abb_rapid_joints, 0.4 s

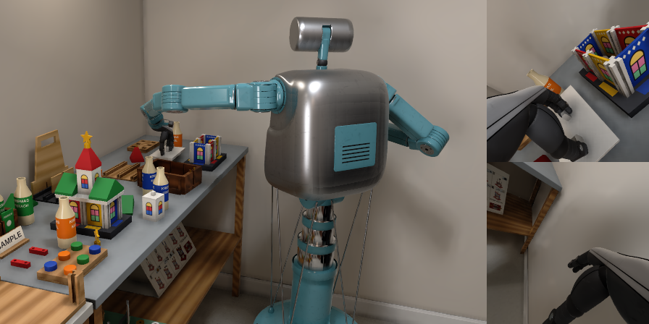R joints -44 34 23 143 31 -64 16, 249 -350 0, -9 0 -100, 100 0 -9, 96, tips 15 -12 123, 21 106 124, 4 106 125. L joints 89 53 -104 61 128 -44 -55, 592 376 60, 0 0 -100, -72 70 0, 60, tips 16 -9 124, 22 -81 126, 3 -86 125. Torso joints 320. Base. Camera -1279 1075 664, 82 -48 -31, -49 -87 4
T_ROB_R: MoveAbsJ [-44.5,33.8,23.4,143.5,30.7,-63.7,16.2], vmax, fine, tool0;
T_ROB_R: g_MoveTo 96.0;
T_ROB_R: Set_thumb [15.0,-12.0,123.1];
T_ROB_R: Set_index [21.2,105.6,124.2];
T_ROB_R: Set_middle [4.0,106.3,125.3];
T_ROB_L: MoveAbsJ [89.1,53.0,-103.8,60.6,127.6,-44.0,-55.0], vmax, fine, tool0;
T_ROB_L: g_MoveTo 60.0;
T_ROB_L: Set_thumb [15.7,-8.5,124.3];
T_ROB_L: Set_index [21.7,-80.8,125.7];
T_ROB_L: Set_middle [3.3,-86.2,125.4];
Set_torso [319.8];
Set_base [0.0,0.0,0.0];

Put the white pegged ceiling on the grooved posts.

T_ROB_R: MoveAbsJ [-44.5,33.8,23.4,143.4,30.8,-63.7,16.2], vmax, fine, tool0;
T_ROB_L: MoveAbsJ [102.3,57.9,-107.3,73.3,121.0,-48.5,-42.2], vmax, fine, tool0;
T_ROB_L: g_MoveTo 44.9;
T_ROB_L: Set_thumb [14.9,-18.9,123.7];
T_ROB_L: Set_index [21.1,-79.2,125.7];
T_ROB_L: Set_middle [4.4,-78.0,124.4];
Set_base [0.1,0.1,0.0];
